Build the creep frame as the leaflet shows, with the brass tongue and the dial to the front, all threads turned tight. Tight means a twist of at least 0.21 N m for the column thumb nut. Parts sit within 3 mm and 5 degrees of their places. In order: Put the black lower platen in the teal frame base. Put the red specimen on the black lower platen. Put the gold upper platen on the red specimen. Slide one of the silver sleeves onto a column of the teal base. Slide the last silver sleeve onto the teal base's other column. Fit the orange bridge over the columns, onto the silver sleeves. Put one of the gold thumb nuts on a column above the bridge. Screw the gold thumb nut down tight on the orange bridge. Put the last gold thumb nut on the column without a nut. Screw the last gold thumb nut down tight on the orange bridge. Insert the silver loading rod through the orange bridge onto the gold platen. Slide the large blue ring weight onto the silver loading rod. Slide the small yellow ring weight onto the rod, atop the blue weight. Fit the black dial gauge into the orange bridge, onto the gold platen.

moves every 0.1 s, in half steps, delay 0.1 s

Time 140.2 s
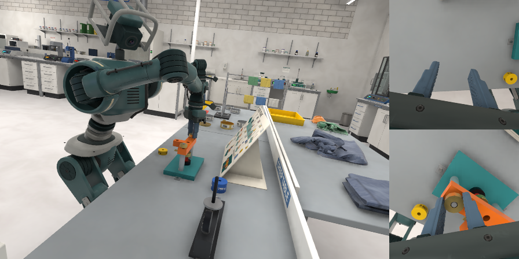C517 R507585497500600500554500416028e484508428 L517560562515599492451500413048e471527628

R499500502502618501500e490470513
R499500502502618501500
R499498502500618500500
R499498502500618500500
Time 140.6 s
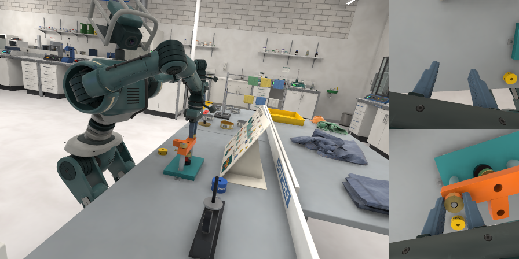C517 R507585497500600500470500404028e482502431 L517560562515599492451500413048e471527628

R499498502503618499500
R499498502503620499500
R498498503502620501500
R498498503500610500511
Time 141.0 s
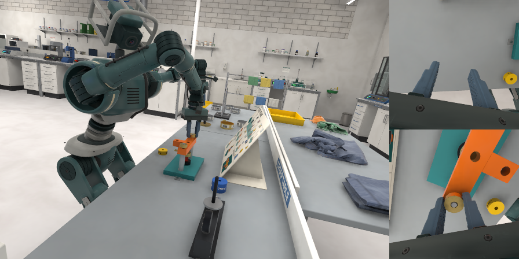C517 R506586497500600500408500462028e480496435 L517560562515599492451500413048e471527628

R498498503500568500500
R499498502500526500500
R501500498
hold
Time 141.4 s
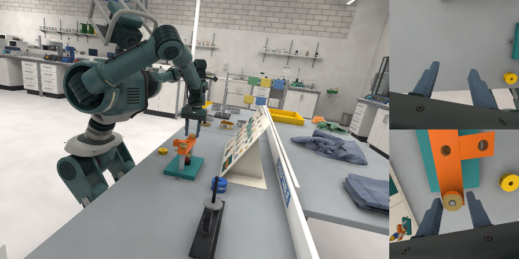C517 R506585497500600500401500514039e477491439 L517560562515599492451500413048e471527628

hold
hold
R501500498500452500500
R501500498500402500500
R500502500500382500500
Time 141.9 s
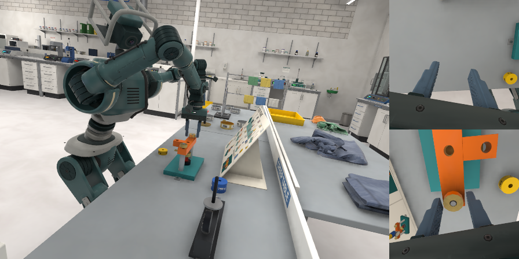C517 R506585497500600500401500510039e478493438 L517560562515599492451500413048e471527628

R500502500498382499500
R500500500498382499500
R501500498498382499500
R501500498500382500500e508524486
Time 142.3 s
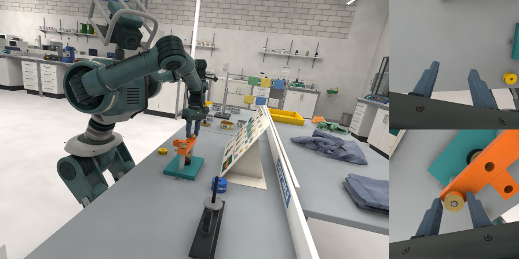C517 R506585497500600500436500423039e481500432 L517560562515599492451500413048e471527628

R500500500500382500500
R500500500498384499500
R498500499498382499500
R500502500500382500500
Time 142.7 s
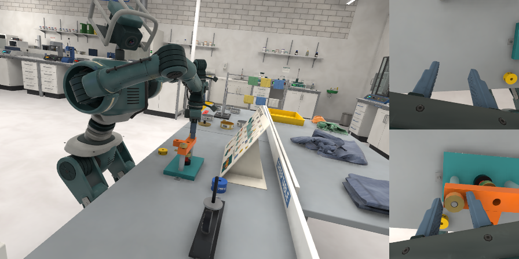C517 R506585497500600500507500400039e483505429 L517560562515599492451500413048e471527628

R500502500500382500500
R500500500498384499500
R500500500498380499500
R500500500499382502500e505518496
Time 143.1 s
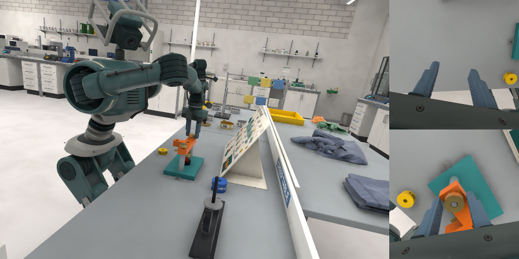C517 R506585497501600500587500451039e485511427 L517560562515599492451500413048e471527628

R500500500499384502500
R500500500500380500500
R500500500500382500500
R500500500498382499500e502512497
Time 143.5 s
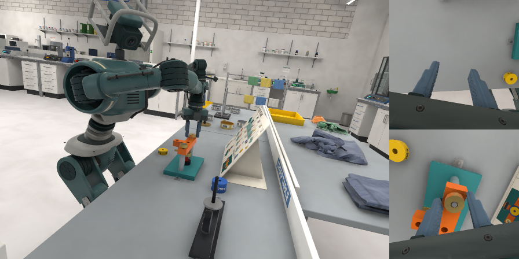C517 R506585497500600500593500536039e486516426 L517560562515599492451500413048e471527628

R500500500498382499500
R500500500500382500500
R500502500499390502483
R500500500500432500500
